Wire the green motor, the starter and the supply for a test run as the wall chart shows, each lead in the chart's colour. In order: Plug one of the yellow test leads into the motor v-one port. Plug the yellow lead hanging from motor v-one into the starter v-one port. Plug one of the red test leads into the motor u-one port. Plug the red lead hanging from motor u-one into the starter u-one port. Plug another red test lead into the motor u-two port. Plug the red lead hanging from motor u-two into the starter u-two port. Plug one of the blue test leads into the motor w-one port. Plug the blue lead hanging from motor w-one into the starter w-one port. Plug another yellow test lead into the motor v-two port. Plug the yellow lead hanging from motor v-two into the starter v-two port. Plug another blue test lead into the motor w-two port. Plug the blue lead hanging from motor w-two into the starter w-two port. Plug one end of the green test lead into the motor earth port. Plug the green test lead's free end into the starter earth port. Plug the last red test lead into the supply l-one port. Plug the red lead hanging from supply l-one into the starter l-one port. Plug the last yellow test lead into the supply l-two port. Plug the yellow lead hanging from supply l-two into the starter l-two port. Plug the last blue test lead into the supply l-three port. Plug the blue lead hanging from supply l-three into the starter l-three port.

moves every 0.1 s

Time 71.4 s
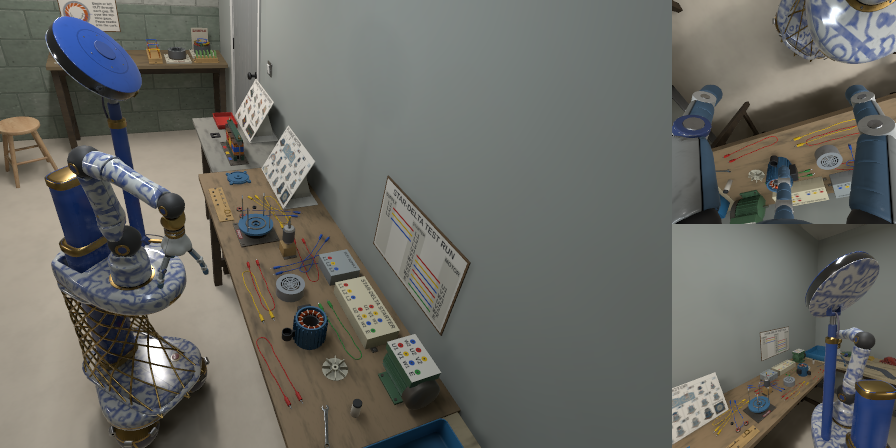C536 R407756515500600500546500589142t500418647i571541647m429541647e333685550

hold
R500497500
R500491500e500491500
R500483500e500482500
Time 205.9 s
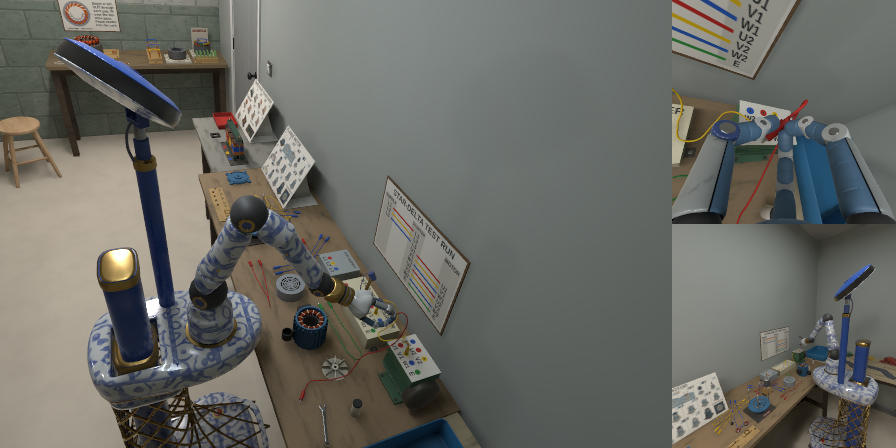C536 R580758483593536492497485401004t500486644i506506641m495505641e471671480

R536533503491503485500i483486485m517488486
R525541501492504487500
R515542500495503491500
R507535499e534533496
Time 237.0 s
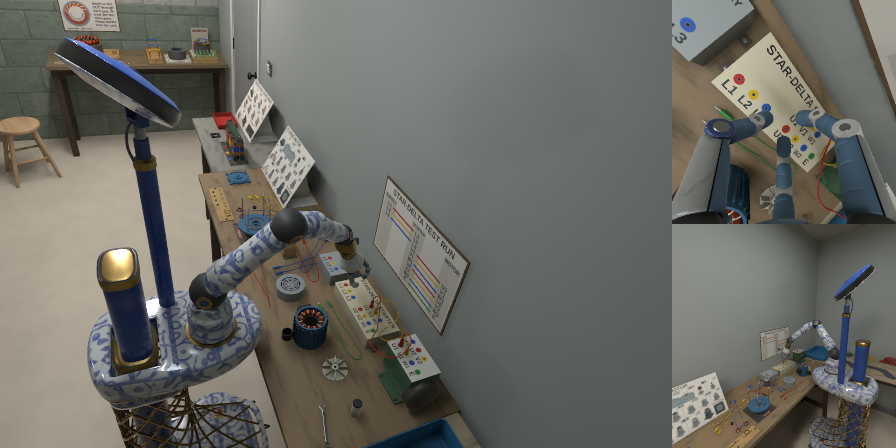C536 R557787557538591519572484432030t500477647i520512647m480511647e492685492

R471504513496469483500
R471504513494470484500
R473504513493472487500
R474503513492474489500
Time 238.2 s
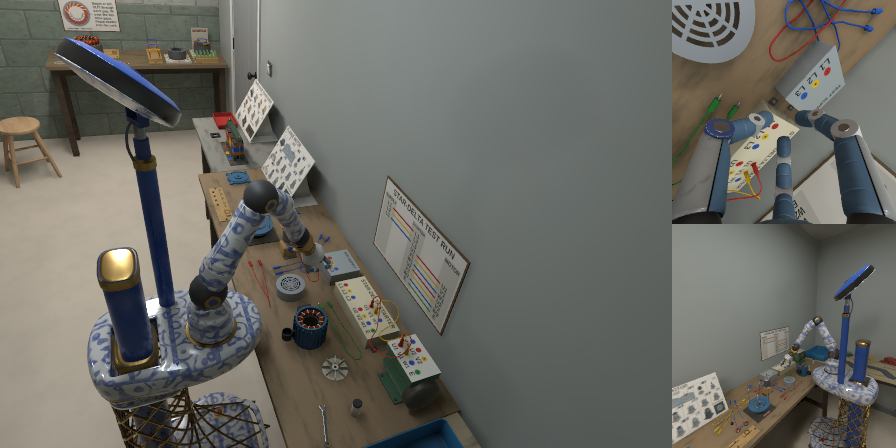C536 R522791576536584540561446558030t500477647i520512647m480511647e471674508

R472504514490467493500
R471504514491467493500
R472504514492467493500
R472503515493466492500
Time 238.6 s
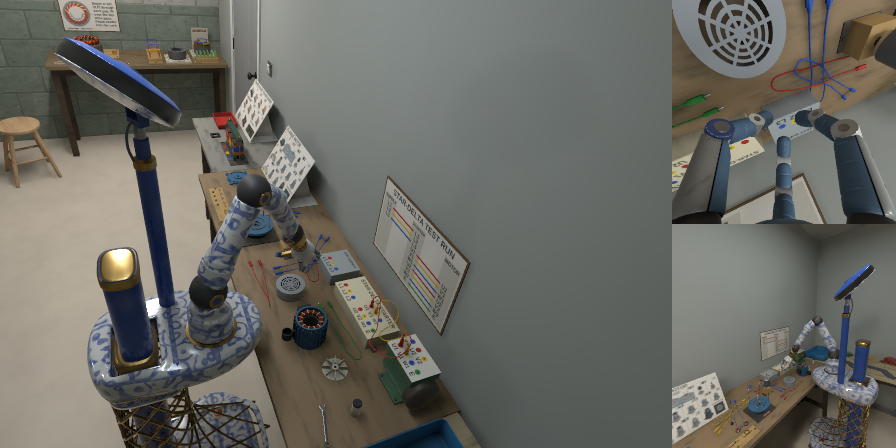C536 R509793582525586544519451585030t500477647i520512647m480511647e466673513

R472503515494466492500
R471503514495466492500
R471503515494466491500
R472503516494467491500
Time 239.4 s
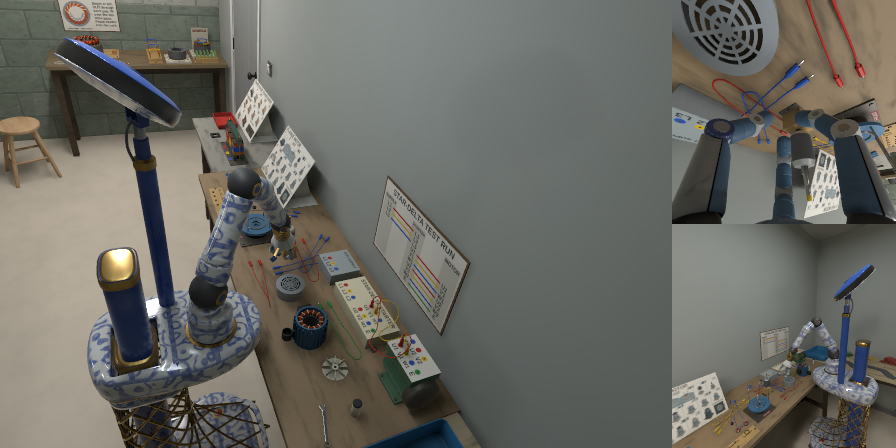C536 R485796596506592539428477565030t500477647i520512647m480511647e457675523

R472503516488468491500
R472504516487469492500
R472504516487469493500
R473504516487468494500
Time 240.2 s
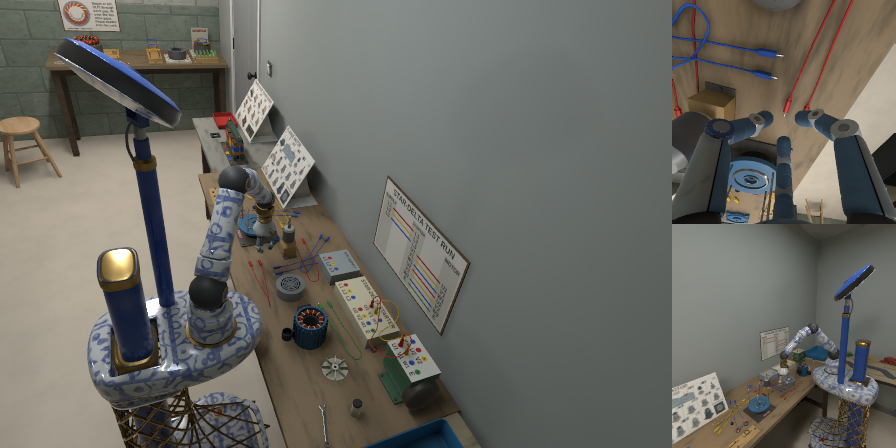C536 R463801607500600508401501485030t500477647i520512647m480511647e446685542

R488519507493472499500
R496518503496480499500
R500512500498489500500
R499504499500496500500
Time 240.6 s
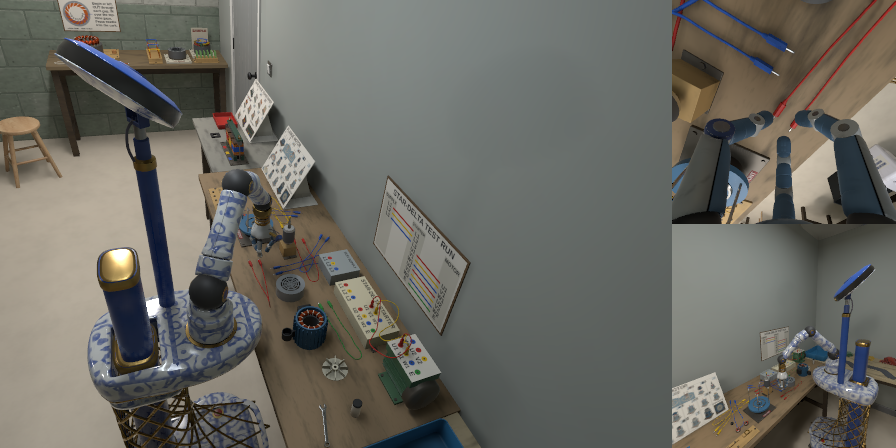C536 R460808609500600499411500455030t500477647i520512647m480511647e448691548

R499500500
hold
R500501500500500500500
R499509501500499500500
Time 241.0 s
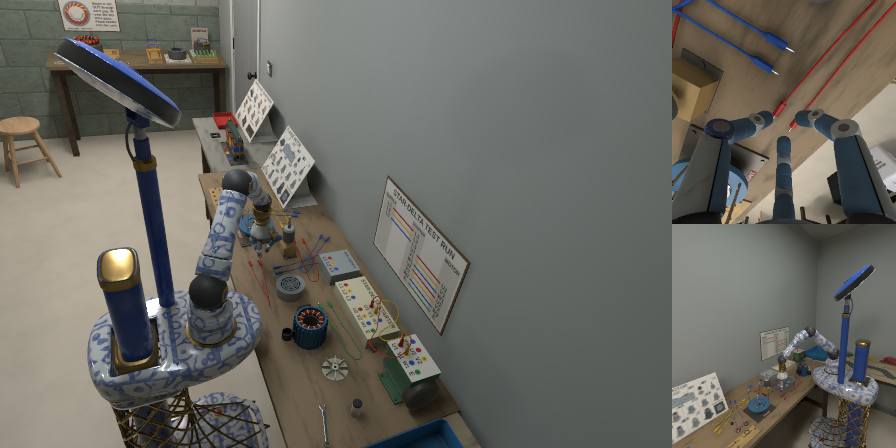C536 R460808609500600500411500455030t500477647i520512647m480511647e447691548

R497519502
R497524502500498500500
R496525502501498500500
R497525501
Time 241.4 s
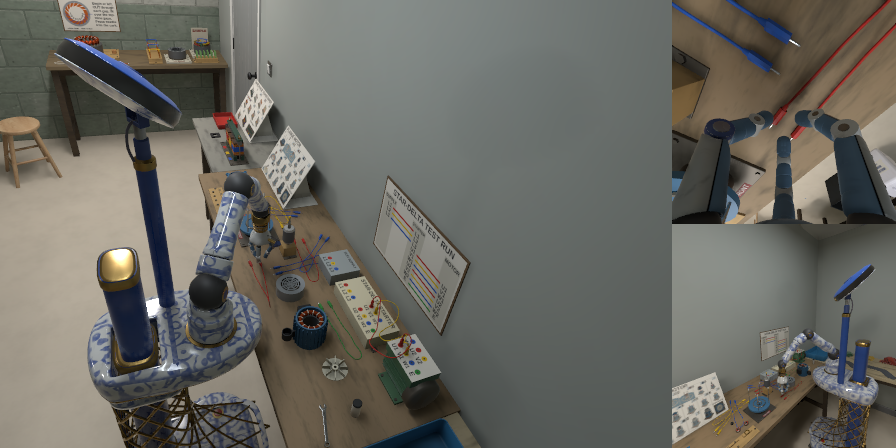C536 R459817609500600500412500453030t500477647i520512647m480511647e448696553

R499525500
R500521500
R500516499
R500511500e498507506
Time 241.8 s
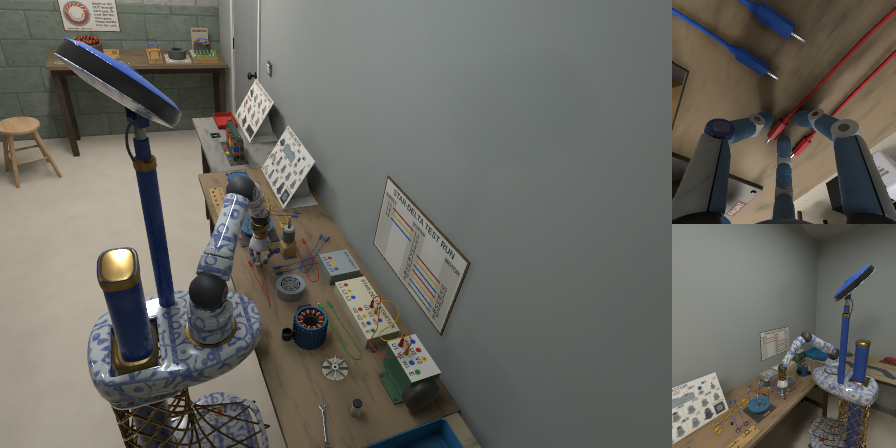C536 R459826610500600501412500453029t500477646i520511646m480511646e449701556

R500510500e498507505
R500511500e499507504
hold
Rt500502500i498499500m502499500
Rt500506498i493496497m507496497
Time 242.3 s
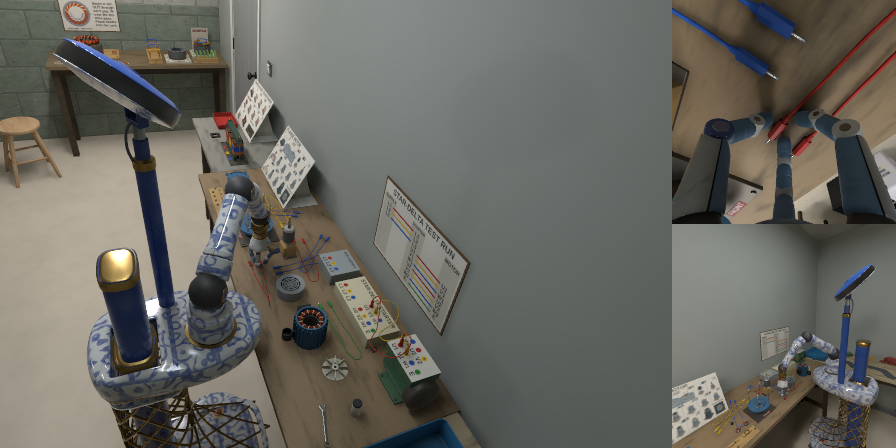C536 R459826610501600501412501453029t500478646i520512646m480512646e448702557

Rt500511496i487492494m513492494
R500511500t500518491i478486487m522487487
R499510499t500523488i474485481m526485481
R499508499i478487484m521487484
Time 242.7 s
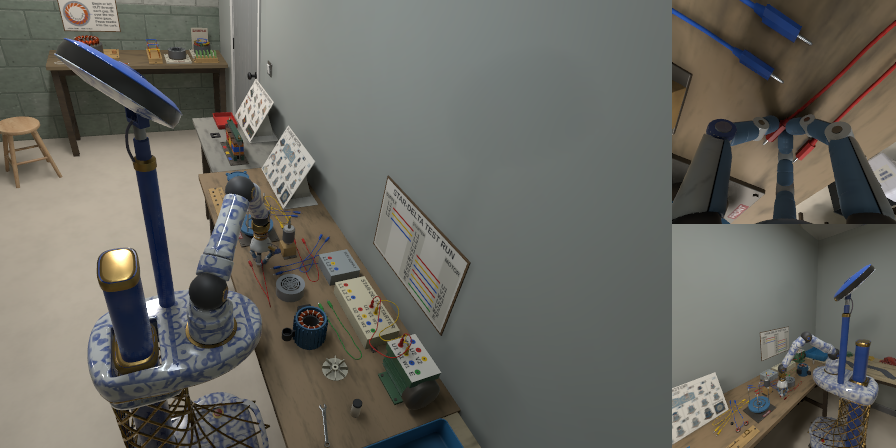C536 R460827610501600502412502453006t500485642i508506641m494506640e448703557

R499507499t500519491i481487486m516488487
Rt500517492i483488487m515488488
Rt500516493i484489489m513489490
Rt500514494i486489490m512490491
Rt500513494i487490491m511490492
R498506498t500514494i486489490m512489491
R498500498t500519490i480486484m517486486
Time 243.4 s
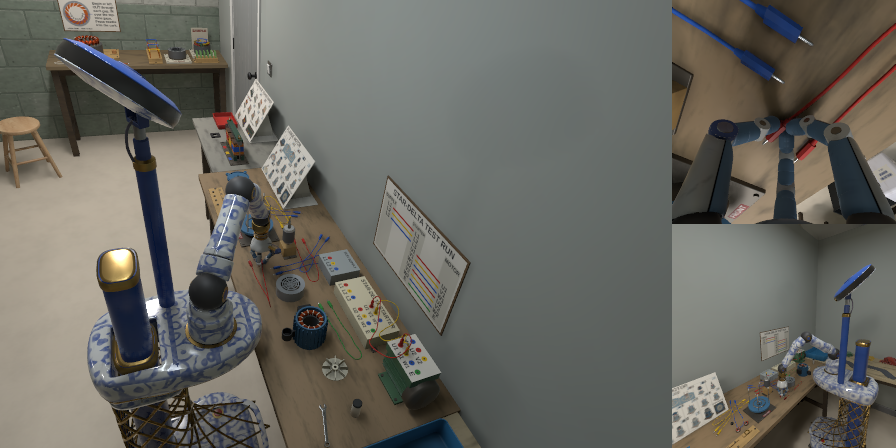C536 R460827610501600501412502453006t500486642i507507641m495507640e448702557

R498493498t500520489i479486483m518486484
R499487499t500521488i479485482m519486483
R500482500t500517491i484488488m515488488
R500479500t500514493i487490491m511490491
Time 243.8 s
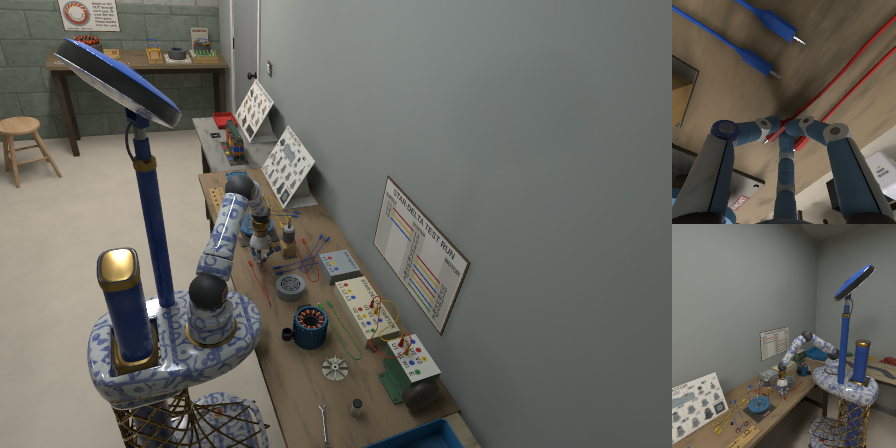C536 R459823610500600501412501453005t500487643i507507641m495507641e448700555

R500476500
R500483499t500514493
hold
hold
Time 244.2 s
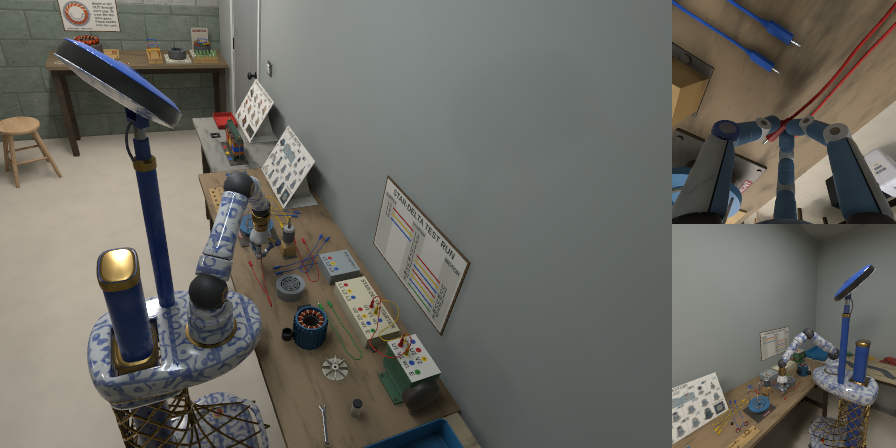C536 R459816610500600501412501453006t500486644i507507642m494507641e448696552

hold
hold
R501487499501501502500
R501474497502505504500
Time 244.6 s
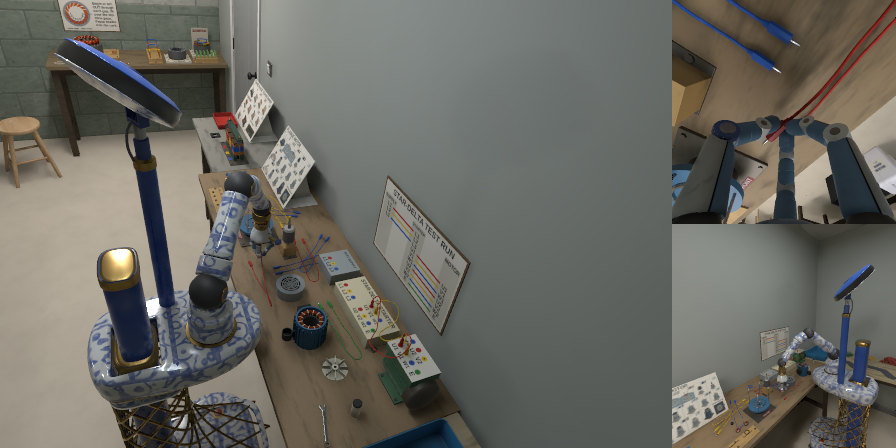C536 R459814610499600501412500453006t500486644i507507642m494507641e449695551

R501466492504516505500
R501467488505527505500e496473474
R501469486505533506500t500516491i484488488m514488489e494474473
R501473486504534507500t500518489i482486485m516487486e495477474
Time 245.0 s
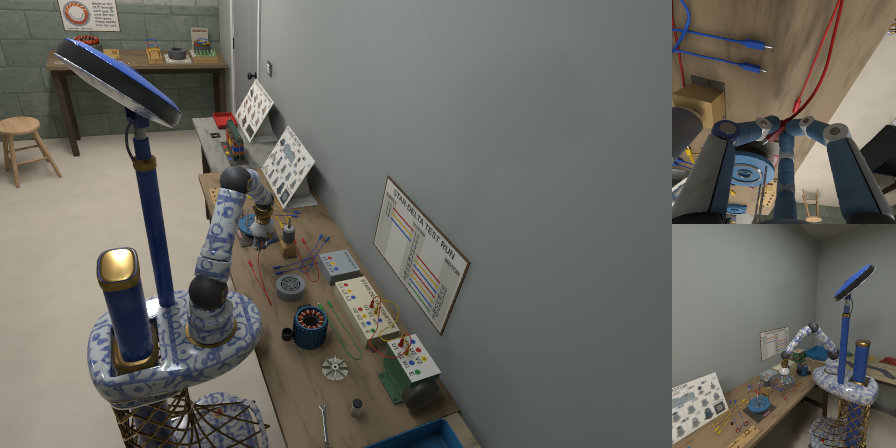C536 R459799605493599511401494491005t500487644i507507642m494507641e448684540

R501476486503533508500t500519488i481486484m517486485e496480475
R501476486503533508500t500520488m518486485
R500477486503533509500t500520489
R501477486502533509500
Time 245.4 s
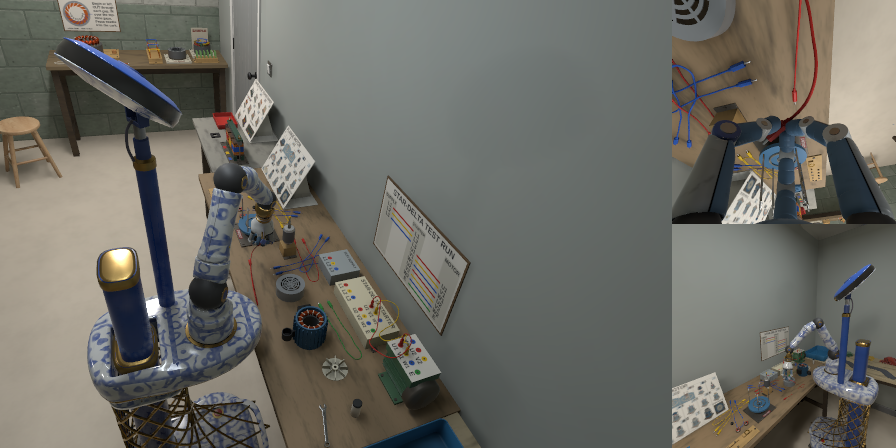C536 R460790600489597520407483532005t500487643i506507642m495507642e446675529

R501477487502533510500
R501477487502533511500
R501477487502532512500
R501476487502532512500
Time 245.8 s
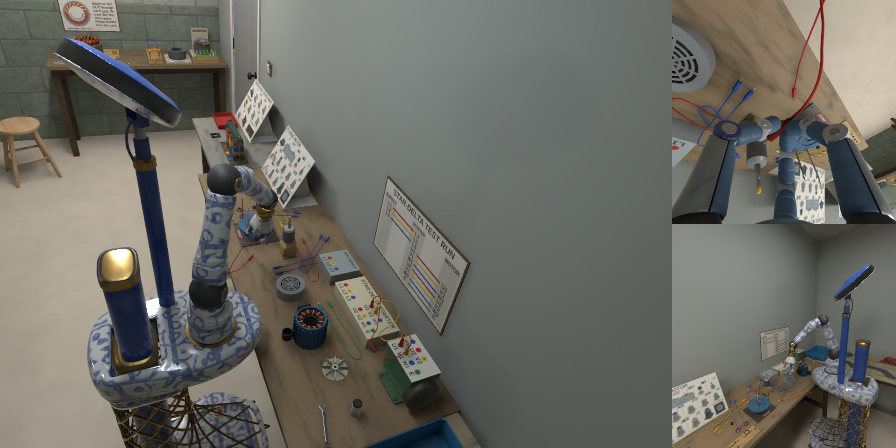C536 R460779594485594531441467574005t500487644i506507642m495507642e444670517

R501476488502532512500
R500475489502532512500
R500475490502532513500
R500474491503532513500
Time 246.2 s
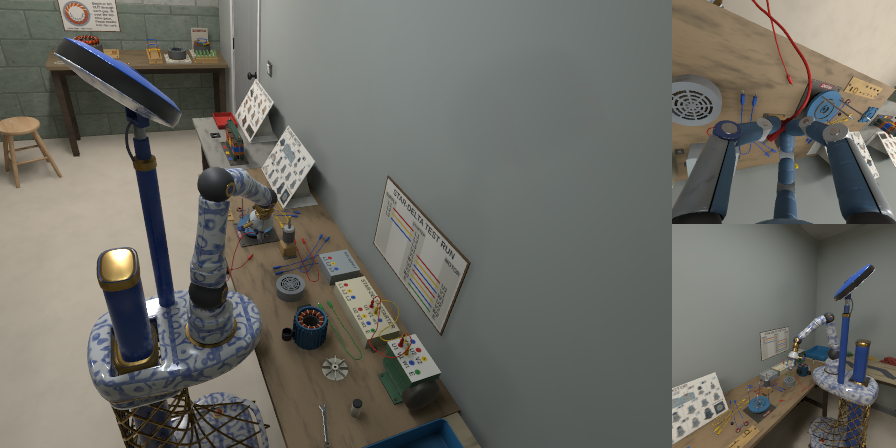C536 R460768590486590541488457590005t500487644i506507642m495507642e442665504

R501473492504531512500
R501471494505531512500
R500471495505532512500
R500470496506532513500
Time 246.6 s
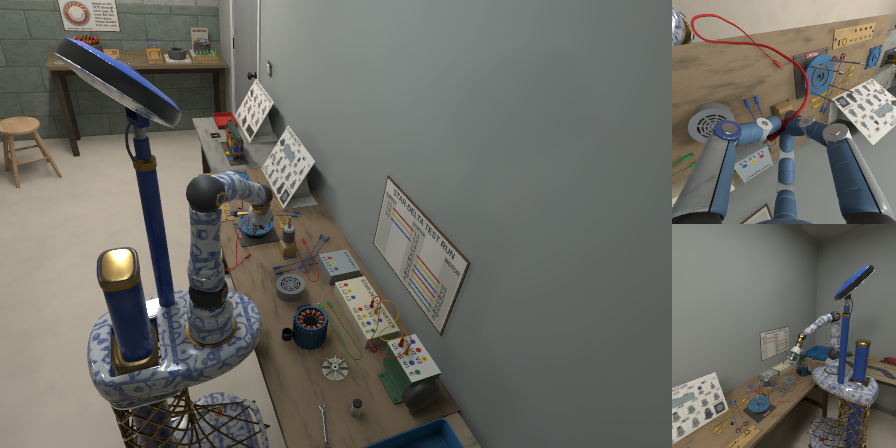C536 R460756588492584553536453580005t500487644i506507642m495507642e439664490

R500470496507531513500
R501469497509530514500
R500470497509530515500e490504468
R500469496510529516500e488505470
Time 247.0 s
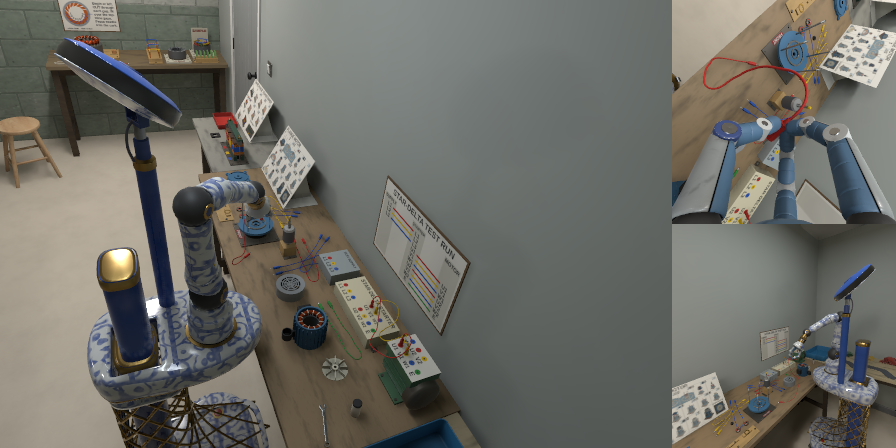C536 R461744587500577563571456554005t500487644i506507642m495507642e434664476

R501467495511528517500
R502464494511528517500
R502459494510527517500
R502453494509524517500
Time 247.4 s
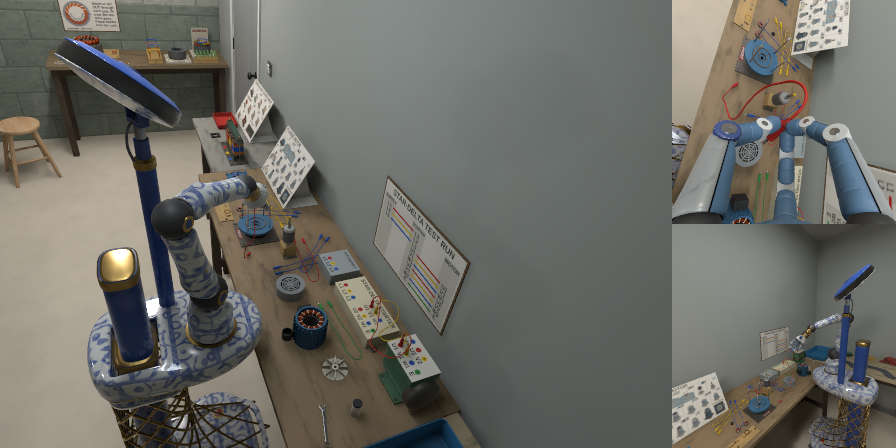C536 R462726584511567573596474509005t500487644i506507642m495507642e425667465

R502450493506519513500
R503448492502514509500
R504447492498508505500i482485486m518485484
R505447490495505502500
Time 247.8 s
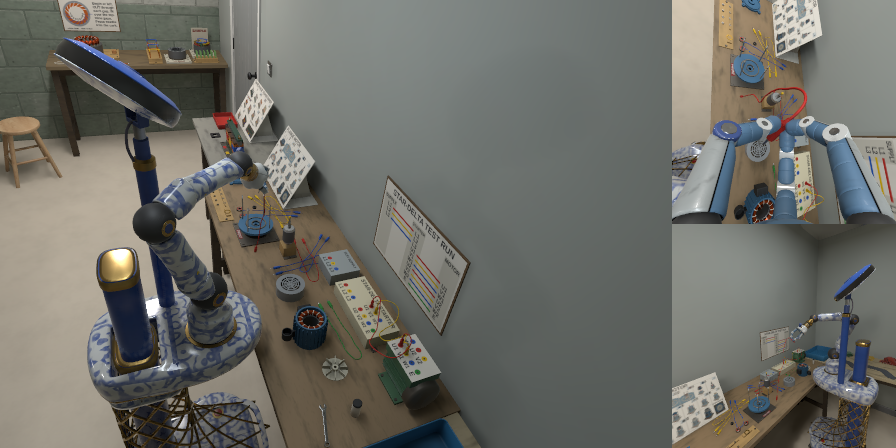C536 R462706581516567573599485492005t500487644i506507642m495507642e415670463

R507447487493504501500
R508446484493504501500
R510447481493504501500
R511449478493505501500
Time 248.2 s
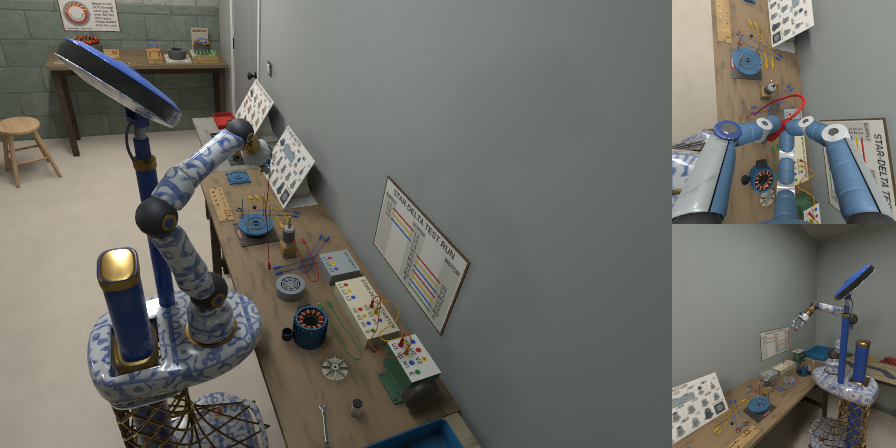C536 R466681572519574564598486487005t500487644i506507643m494507642e414669468

R512453475493508502500
R514459473494511502500
R515468470494514502500e509496510
R516476467495516503500
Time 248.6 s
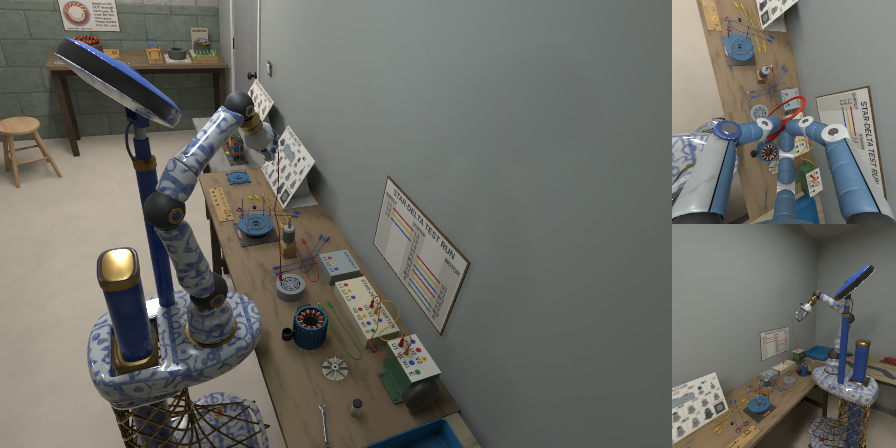C536 R471666560527580554595487471004t500487644i506507643m495507642e418667473

R518481463495518503500i482486484
R519483460496519502500
R519485458496519501500
R520485456496519501500
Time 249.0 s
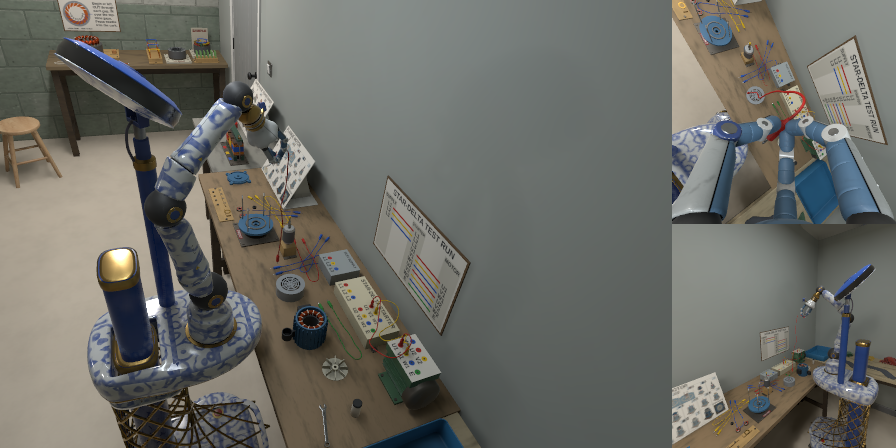C536 R478660545536583543586488450004t500487644i506507642m495507642e418666475

R520487454497520501500
R520490453497521501500
R519494452496522501500
R520497451496523501500
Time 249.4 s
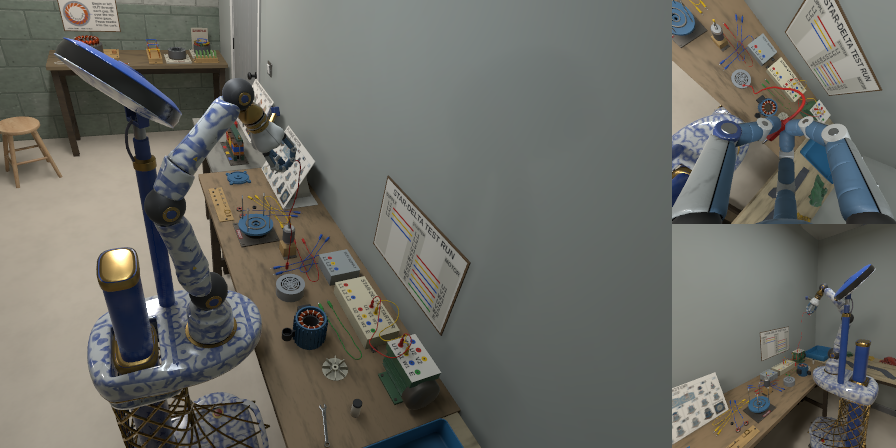C536 R487655522546585525564488424004t500487644i506507642m495507642e417666477

R519500451496524501500
R518503452496525500500
R517505452497525499500
R516507453497524499500
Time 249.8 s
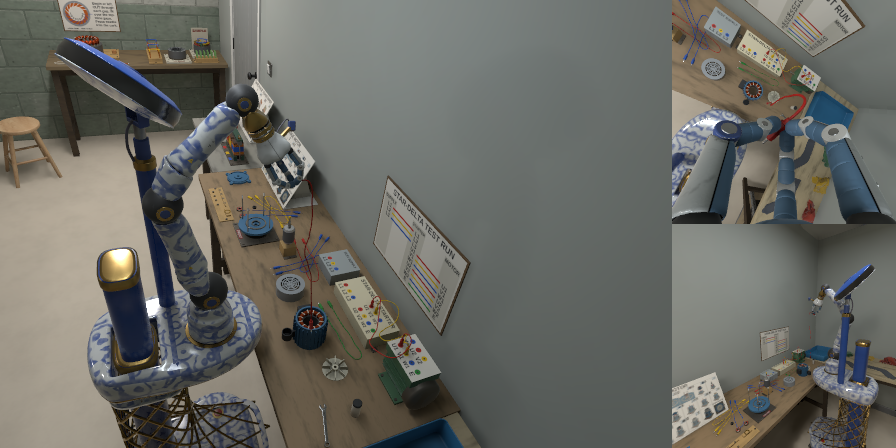C536 R494656501551586505534485407004t500487644i506507642m495507642e415667478

R516511453497523500500
R516516455497522502500e498501501
R514522458498521504500
R513526462498520505500
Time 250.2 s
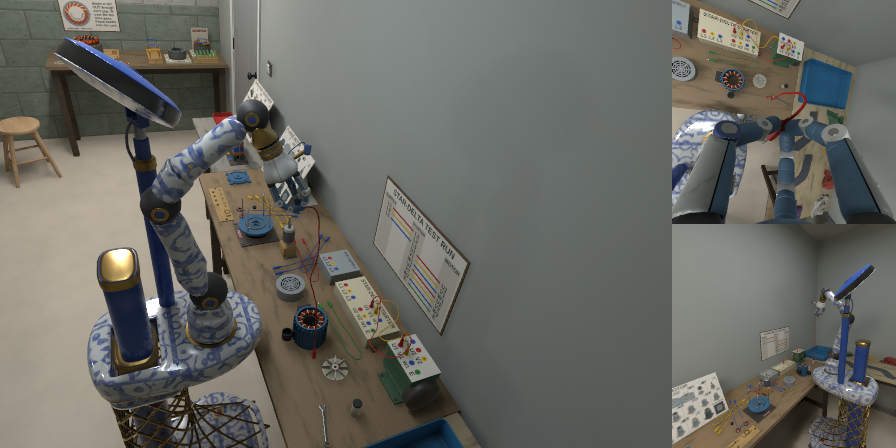C536 R499664482547587488504484401004t500487644i506507642m495507642e413667479

R512530466498519507500
R511531469498518507500
R510526473498515506500
R507519477498511504500
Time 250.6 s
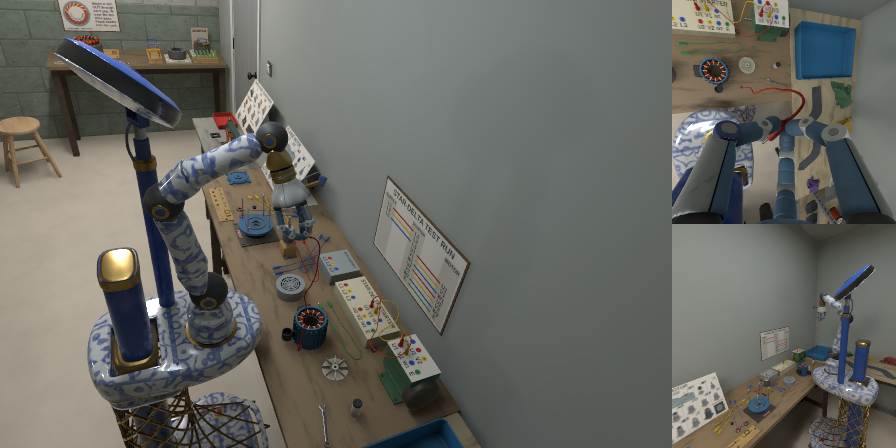C536 R503675470534591476482481403004t500487644i506507642m495507642e415667481

R505510481
R504504484
R503500488t500517491i484487487m515486487
R503499491t500512494i490490492m510489492
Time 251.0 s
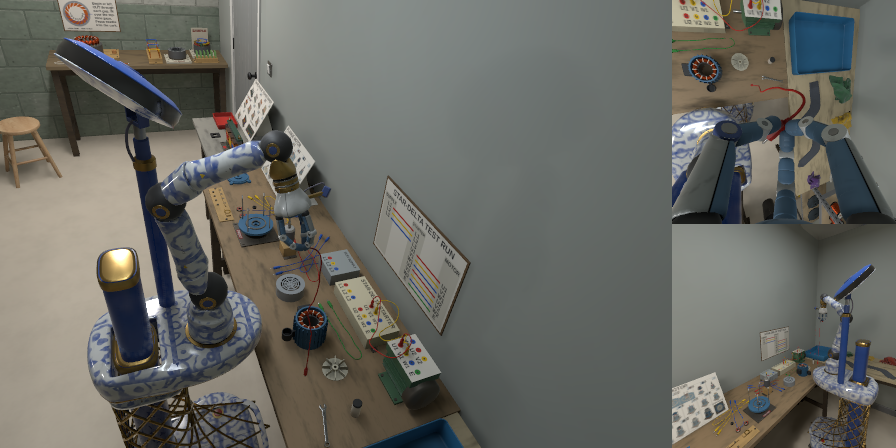C536 R504677464533591475480481404004t500487644i506507642m495507642e416666481

R502499494
R501500497i489490491m510490492
hold
hold
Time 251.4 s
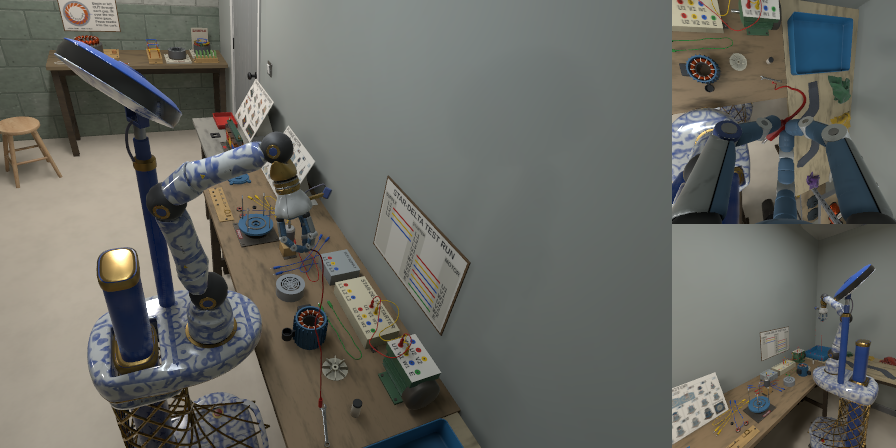C536 R504677462533591474480480404005t500487644i506507643m495507642e416666481

hold
R500500499
hold
hold
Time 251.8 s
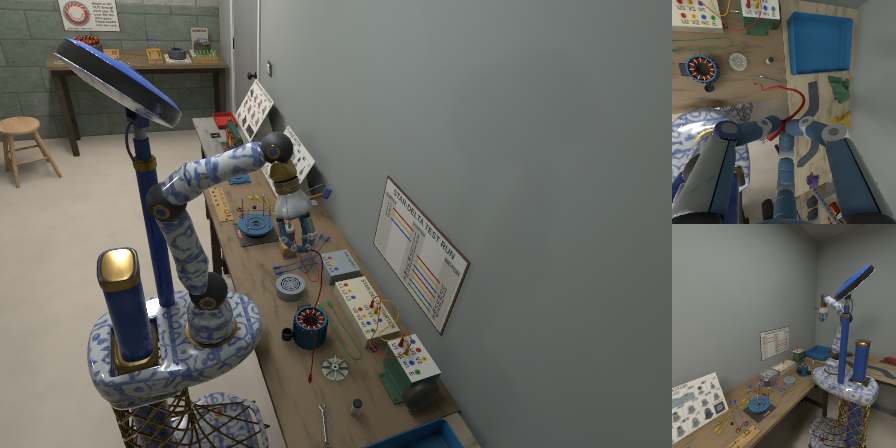C536 R505677462533591474480480404005t500487644i506507643m495507642e416666481

hold
hold
hold
hold
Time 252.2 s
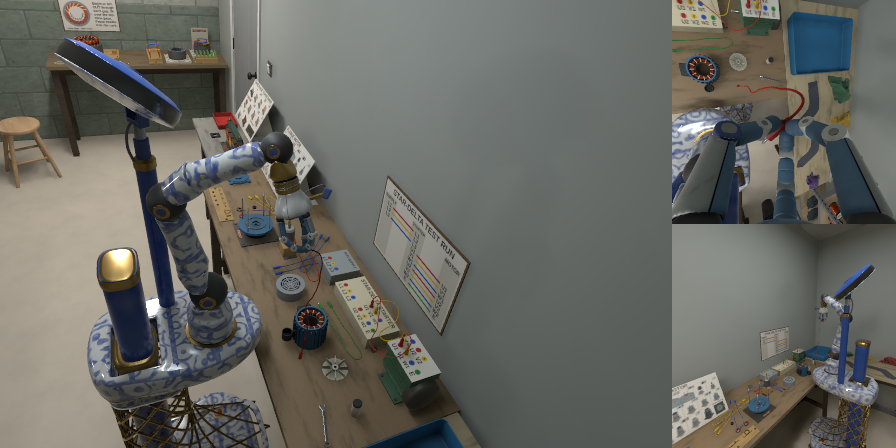C536 R504677462533591474480480404005t500487644i506507643m495507642e416666481

hold
hold
hold
hold
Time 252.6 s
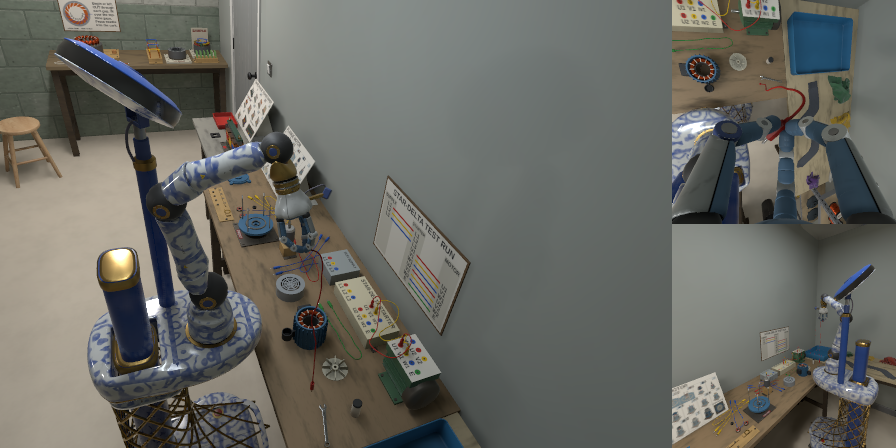C536 R505677462533591474480480404005t500487644i506507643m495507642e416666481

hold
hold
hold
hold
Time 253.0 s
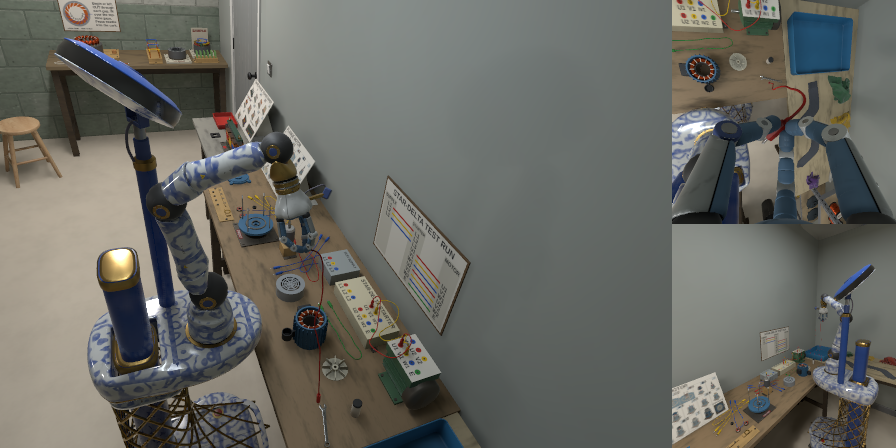C536 R505677462533591474480480404005t500487644i506507643m495507642e416666481

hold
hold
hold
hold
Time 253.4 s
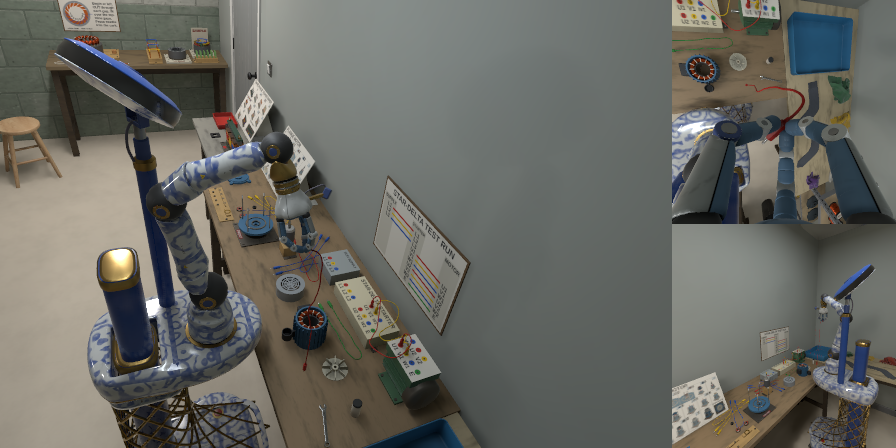C536 R505677462533591474480480404005t500487644i506507643m495507642e416666481

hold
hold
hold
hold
